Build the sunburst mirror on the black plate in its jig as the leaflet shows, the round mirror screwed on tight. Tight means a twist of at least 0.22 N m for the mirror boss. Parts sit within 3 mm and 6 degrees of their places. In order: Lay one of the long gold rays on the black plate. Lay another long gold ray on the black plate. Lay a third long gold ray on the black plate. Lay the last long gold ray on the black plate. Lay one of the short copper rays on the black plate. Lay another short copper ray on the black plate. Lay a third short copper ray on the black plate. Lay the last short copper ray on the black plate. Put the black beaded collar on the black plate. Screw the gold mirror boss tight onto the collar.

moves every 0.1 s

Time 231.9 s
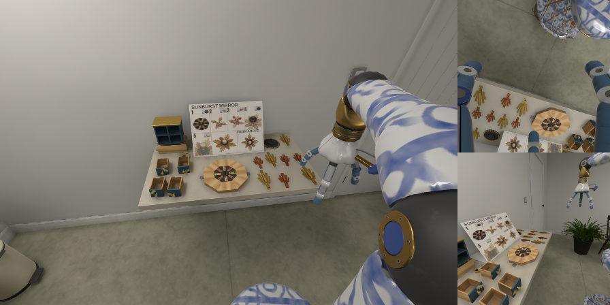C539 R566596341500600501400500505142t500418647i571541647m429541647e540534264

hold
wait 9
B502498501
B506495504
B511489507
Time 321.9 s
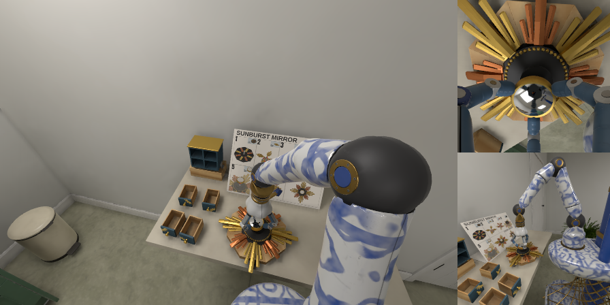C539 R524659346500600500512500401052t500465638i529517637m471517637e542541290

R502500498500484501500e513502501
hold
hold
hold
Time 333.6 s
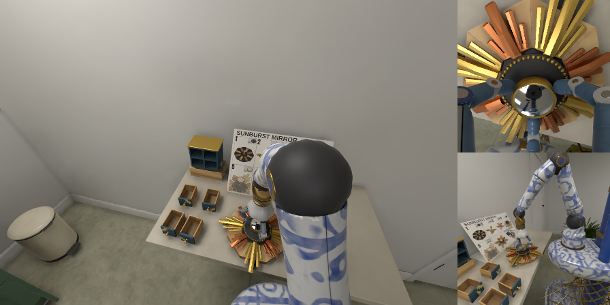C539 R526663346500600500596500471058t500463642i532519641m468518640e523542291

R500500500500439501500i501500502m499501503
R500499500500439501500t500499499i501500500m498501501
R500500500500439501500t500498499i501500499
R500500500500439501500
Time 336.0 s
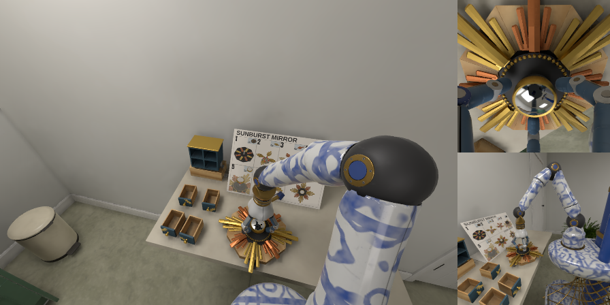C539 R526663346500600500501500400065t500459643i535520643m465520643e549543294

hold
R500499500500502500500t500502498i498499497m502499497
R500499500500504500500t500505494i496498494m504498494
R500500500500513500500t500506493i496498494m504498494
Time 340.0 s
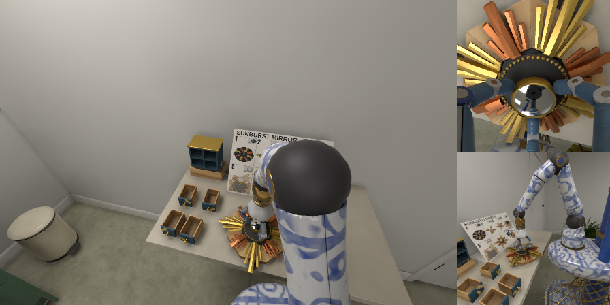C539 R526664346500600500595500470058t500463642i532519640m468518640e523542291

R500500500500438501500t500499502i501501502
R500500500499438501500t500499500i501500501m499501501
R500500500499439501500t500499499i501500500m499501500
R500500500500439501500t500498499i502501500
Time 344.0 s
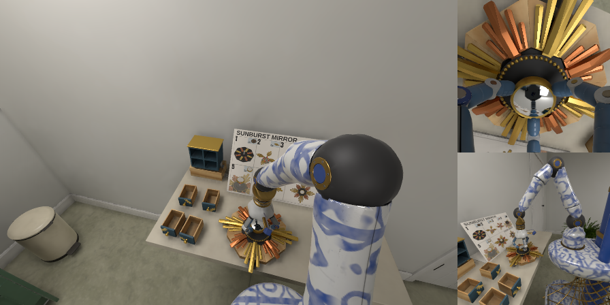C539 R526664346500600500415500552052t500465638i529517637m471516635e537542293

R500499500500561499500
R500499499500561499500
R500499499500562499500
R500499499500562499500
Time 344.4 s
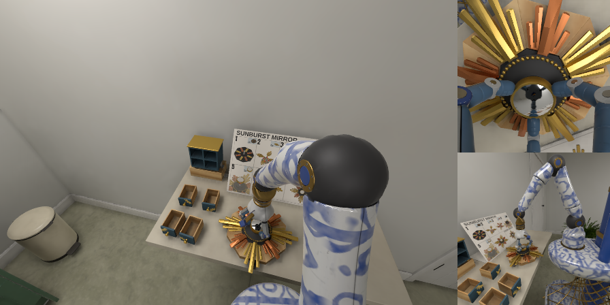C539 R526664346500600500487500599052t500465638i529517637m471516635e532541292

R500499500500561500500
R500499500500561500500t500510496i491494496m508494497
R500499500500561499500
R500499500500561499500
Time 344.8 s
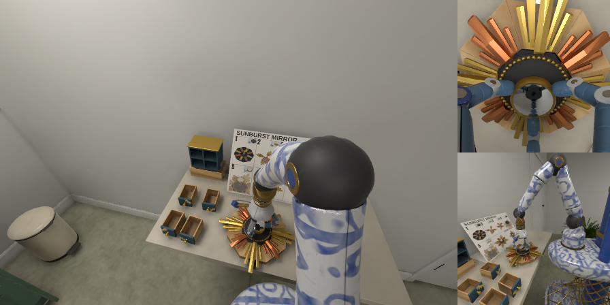C539 R526664346500600500569500572052t500465638i529517636m471516635e528542292

R500499500500562499500
R500499500500562499500
R500499500500561499500
R500499501501561499500
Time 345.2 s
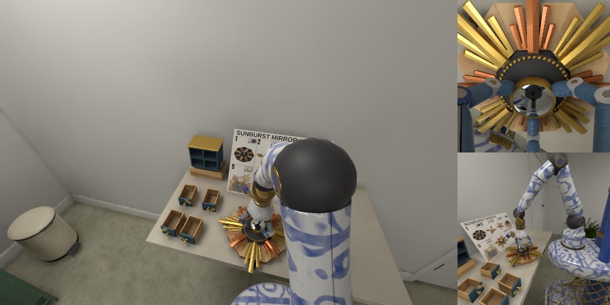C539 R526664346500600499600500491052t500465638i529517636m471516636e523542292

R500499501501561499500
R500499500500557499500
R500499500500536500500t500510495i492493496
R500499500500514500500
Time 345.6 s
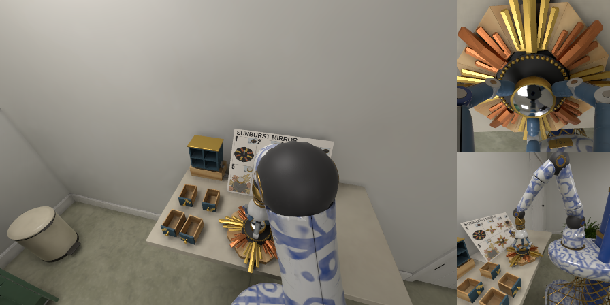C539 R526664346500600499566500425052t500465638i529517636m471516636e519543291

hold
hold
R501499501501498500500t500507497i494495497m506496498
R501499501501496500500t500502499i498498499m502498499
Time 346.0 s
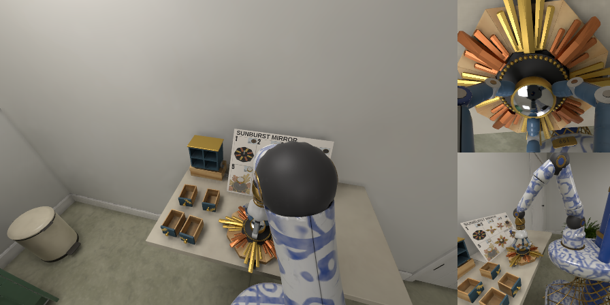C539 R526664346500600500565500424052t500465638i529517636m471516636e519543291

R501499500500487500500t500499501i501500501m500500501
R500499500500476500500i501500502m500501502
R500499500500460501500t500499502i502501503m499501503
R500500500500447501500t500497504i502501504m499501504
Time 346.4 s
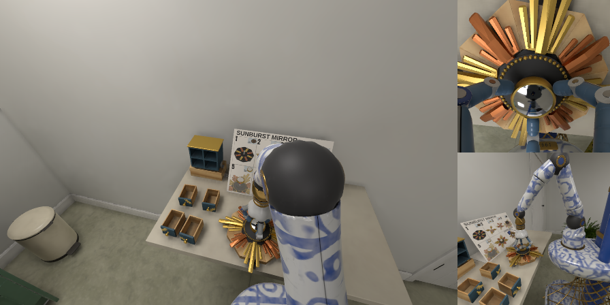C539 R526664346500600500587500450056t500463639i531518638m468517638e521542291

R500500500500441501500t500497504i503501505m498502505
R500500500500440500500i502501503
R500500500500440500500m498502502
R500500500499440501500t500500499i501500500
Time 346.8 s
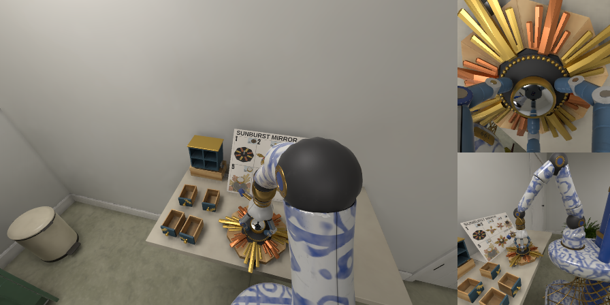C539 R526664346500600500594499535062t500460643i534519643m466519642e526542292

R500500500499440501500
R500499500500440501500t500499499i501501500
R500499500500440501500
R500500499500440501500
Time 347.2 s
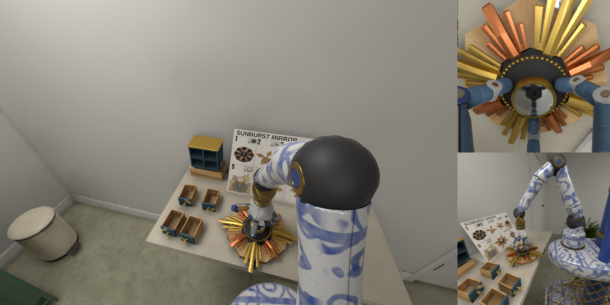C539 R526664346500600500533500594064t500460642i535520643m466520642e531541292

R500500500499440501500
R500500500500440500500
R500500500500440501500
R499500500500440501500
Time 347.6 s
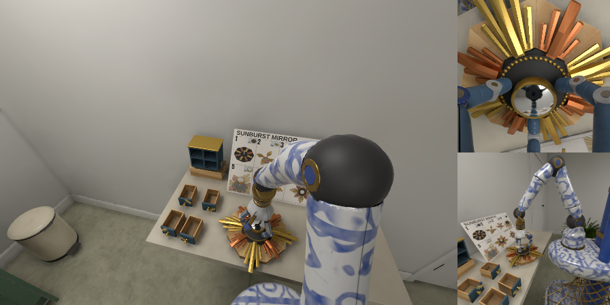C539 R526664346500600500449500586064t500460642i535520643m466520642e535541293

R500500500500440501500
R500500500500440500500
R500500500500440500500
R500499500500440501500
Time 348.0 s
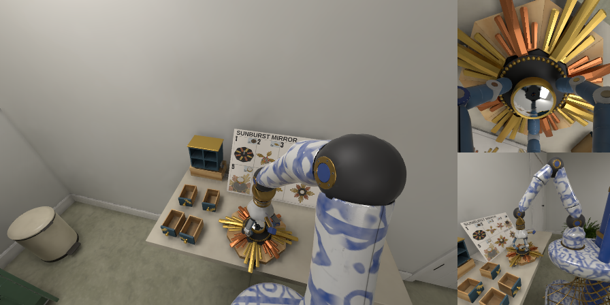C539 R526664346500600500401500515064t500460642i535520643m466520642e539542293

R500499500500440501500
R500500500500440501500
R499500500500440501500
R500500500500440501500
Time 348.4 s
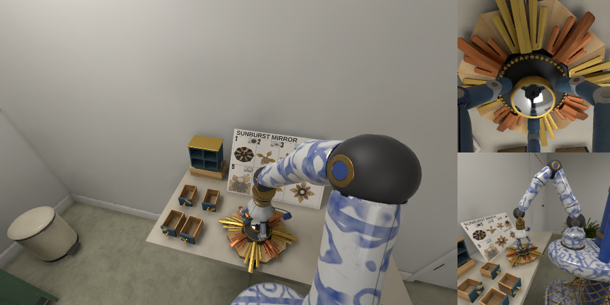C539 R526664346500600499425500433064t500460642i535520643m466520642e545543294

R500499500501440501500
R500499500501440501500e510502501
R500500500501440501500
R500500500500444501500e519505503
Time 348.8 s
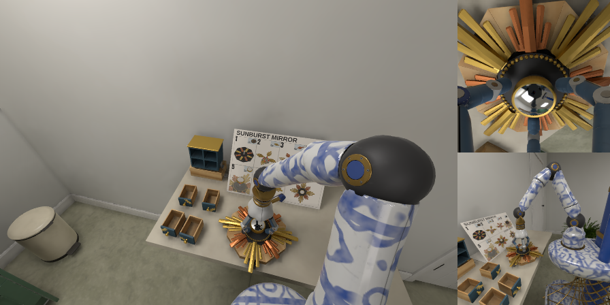C539 R526664346500600500504500400064t500460642i535520643m466520642e550544295

R500500500500465500500
R500500500500487500500
hold
hold
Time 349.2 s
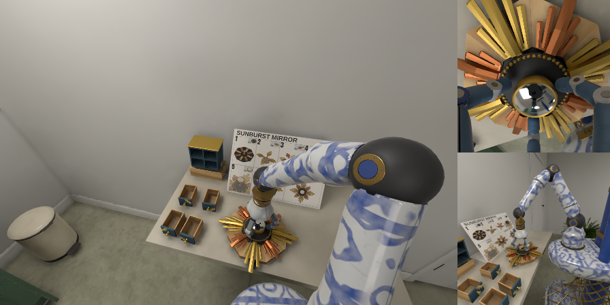C539 R526664346500600499535499406064t500460642i535520643m466520642e553545296

R501499500500502500500t500502498i498499497m502499497e505501500
R500499500500504500500t500506493i496497494m504498494e507502500
R500500500500513500500e504501500
R500500500500524500500i496498494m504498494
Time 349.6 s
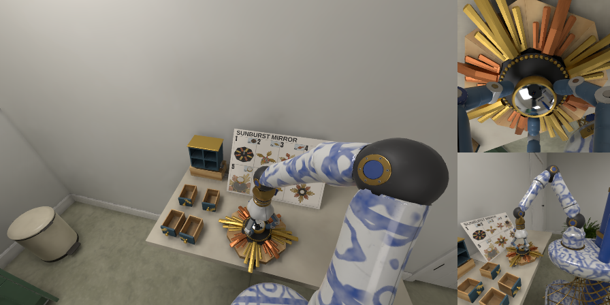C539 R526664346500600500526500404056t500464637i532518638m469518638e555545296

R500500500500539500500t500501499i499500500m500500499
R500500500500551499500t500501504i495498500m504497500
R500500499500557499500t500504503i490495498m508495499
R500500499500559499500t500508501i487493496m512493497
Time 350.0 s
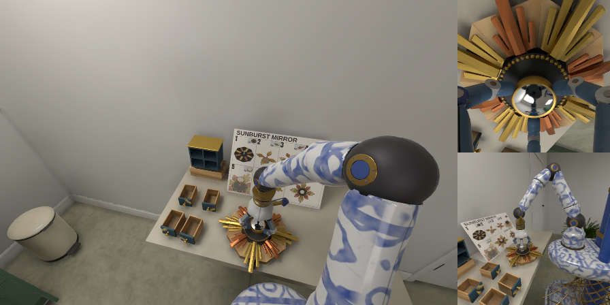C539 R526664346500600500460500408054t500464639i530517637m471517637e550543295

R500500500499559499500m510494497
R500500500499559500500t500509498
R500500500500559500500t500509497
R500500500500559499500
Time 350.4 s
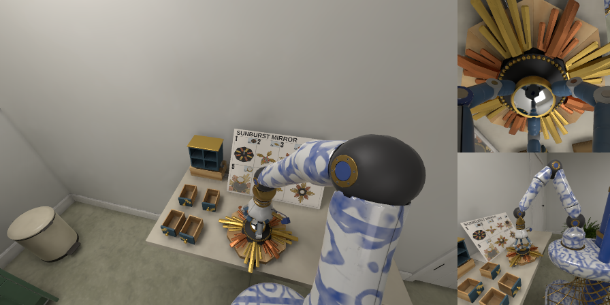C539 R526664346500600500404500471052t500465640i530516637m471517637e544542294

R500501500499559499500i490495496
R500501500499559500500
R500500500500559500500
R500500499500559499500
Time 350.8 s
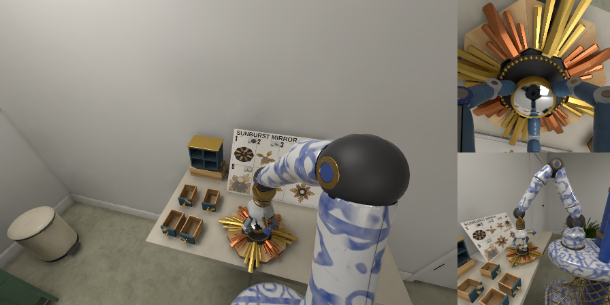C539 R526664346500600500416500554052t500465640i529517637m471517637e539542293

R500501499499559499500
R500501500499558500500
R500501500500559500500
R500501499500559499500t500509497i490494497m509493497
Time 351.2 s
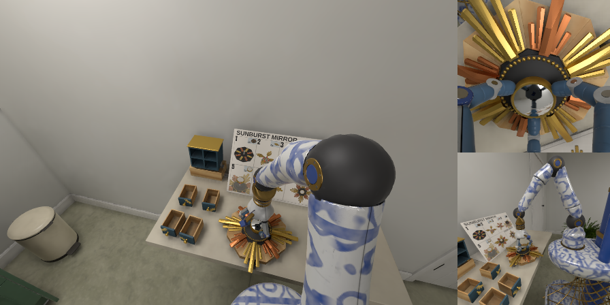C539 R526664346500600500485500599052t500465640i529517637m471517637e535542293

R500500499500559499500
R500501500500559499500
R500501500500559500500
R500501500500558500500
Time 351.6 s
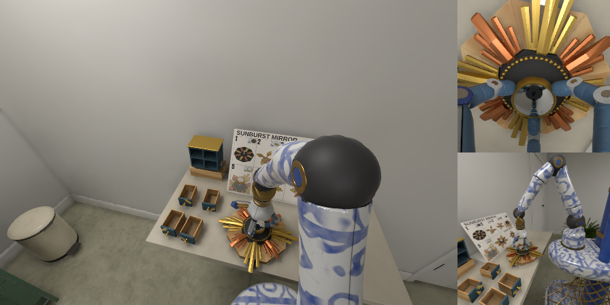C539 R526664346500600500566500576052t500466640i529517638m471517637e530542292

R500501500500559499500
R500501500500559499500
R500501500500559499500
R500501500500558499500
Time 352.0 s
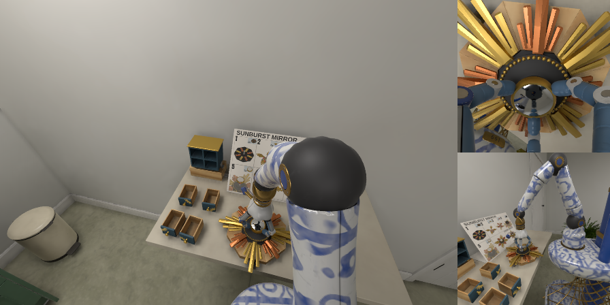C539 R526664346500600500600500500052t500466640i530516638m471517637e526542292

R500501500500553499500
R500501500501547499500t500509496i490496497m508491497
R500500500500540499500
R500500500500532499500i489500497m506488497
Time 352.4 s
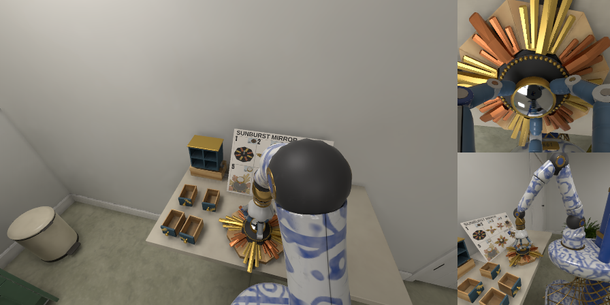C539 R526664346500600500577500436052t500466639i531513638m472520637e522542291

R500501500500519500500
R501500499500508500500i487503497m507488496
hold
Ri486504497
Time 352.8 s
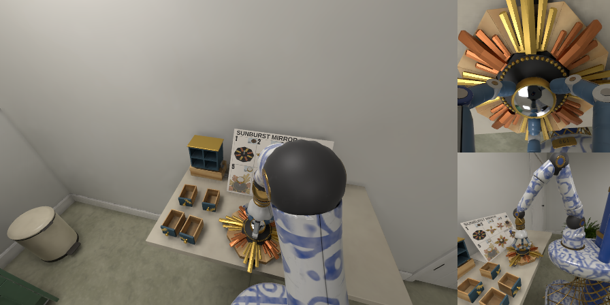C539 R526664346500600500565500424052t500466639i530515638m470518638e521543291

hold
Ri490497497
R500500500500509500500t500511496i489495496m510489495
R500500500500525500500i489494497
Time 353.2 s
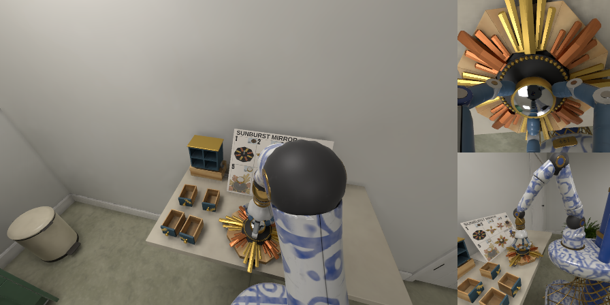C539 R526664346500600500562500421052t500466639i529517638m470517638e521543291

R500500500500536499500
R500500500500538499500i488497496m510487495
R501500499500529499500i485500496m511490495
R501500499500515500500i483502495
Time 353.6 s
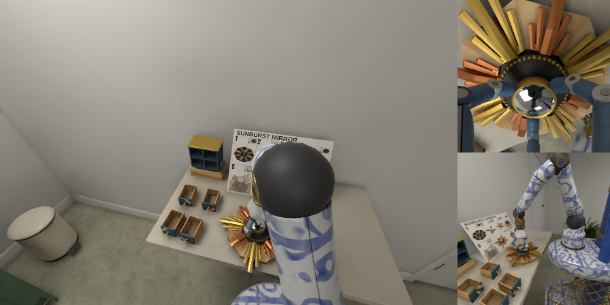C539 R526664346500600500520500402052t500467639i532513638m470517638e517543291

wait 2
Rt500510496i490498497m508492497
Rt500503499i497498499m503497499
R501499500t500499501i501499501m500500501
R501498500i502500502m499500502
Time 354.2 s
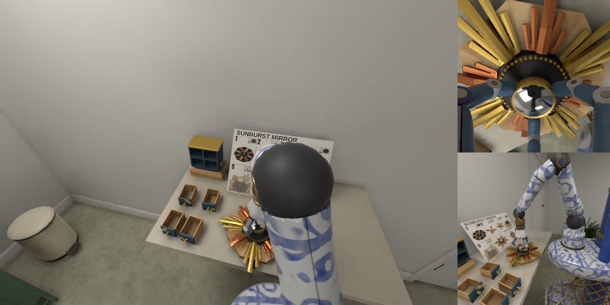C539 R526664346500600500516500401053t500465639i529517638m470518638e517543291

R500492500t500499502i502501503m498500503
R500483500500500500500t500498504i502501504m498501504
R499470499500495500500t500497506i505503507m495502507
R499460498500489500500t500493506i506504506m494504506
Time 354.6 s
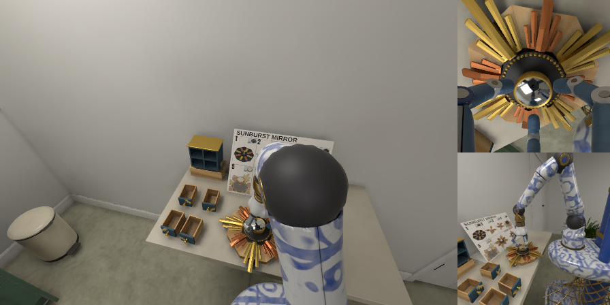C539 R526657346500600500518500402060t500462644i533519643m466519643e520541286

R499456495500480500500t500494503i506503503
R499458493500470500500t500494501m497502501
R497470491499462500500i502501500
R497483490499458500500
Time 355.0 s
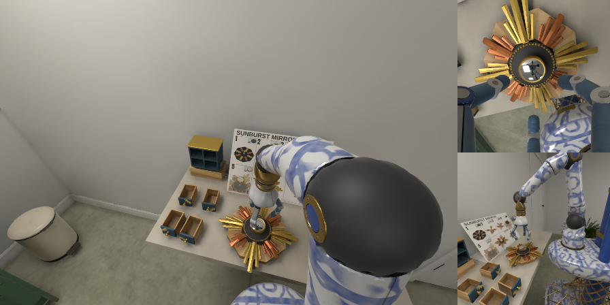C539 R525641343500600500555501417073t500455647i538522646m461523647e529536274

R497493490499459500500
R498498491499465500500
R498500493499475500500i501500500
R499500496500485500500
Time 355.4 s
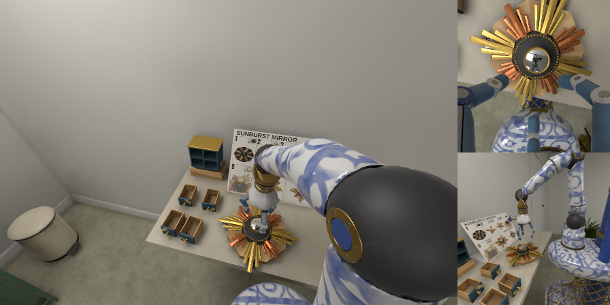C539 R524639339500600500589500454074t500455647i539522647m461523647e532535271

R500500498500493500500
hold
hold
hold
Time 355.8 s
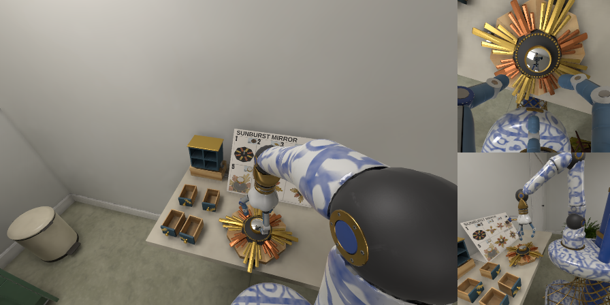C539 R524639339500600500591500460075t500455647i539522647m461523647e532535270

hold
hold
hold
hold
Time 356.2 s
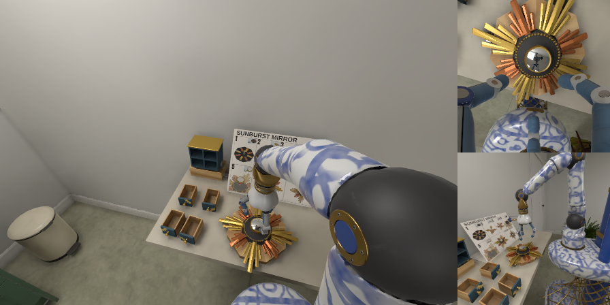C539 R524639339500600500591500459075t500455647i539522647m461523647e532535270

hold
hold
hold
hold
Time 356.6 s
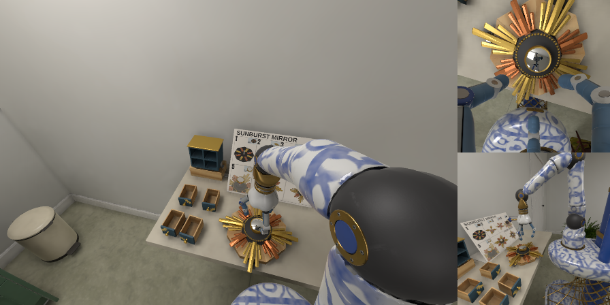C539 R524639339500600500591500459075t500455647i539522647m461523647e532535270

done
